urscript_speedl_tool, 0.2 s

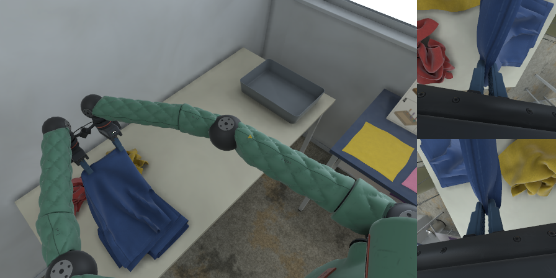R -370 956 654, 25 94 -23, -69 35 63, 8. L -473 957 549, 26 94 -24, 69 -35 -64, 9. Base. Camera 1219, 0 81 59, 100 1 0

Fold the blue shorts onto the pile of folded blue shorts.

speedl(in_tool([0.003, 0.041, -0.005, -0.62, 0.00, 0.05]), a=5) # right
rq_move(241) # right
speedl(in_tool([-0.008, -0.034, -0.006, 0.58, -0.02, 0.00]), a=5) # left
rq_move(243) # left
set_base([0.000, 0.000, 0.00])
